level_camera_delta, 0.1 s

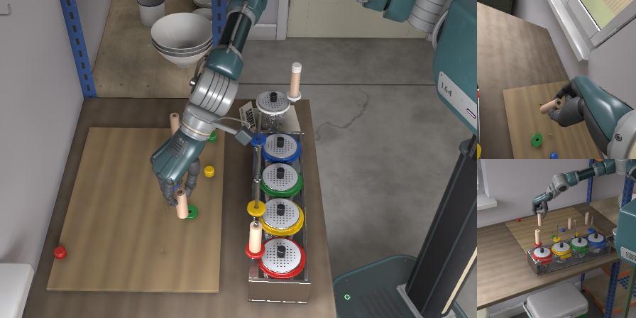R -105 874 720, -1 100 0, -72 -1 -69, 8, tips 15 32 124, 16 64 125, 7 45 63, -10 43 56, -22 42 51. Base. Camera 1047, 1 73 68, 100 -1 0

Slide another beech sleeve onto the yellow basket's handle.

R542461510501499500492t500510497i501489497m500500500r500500500l500500500 B500500500
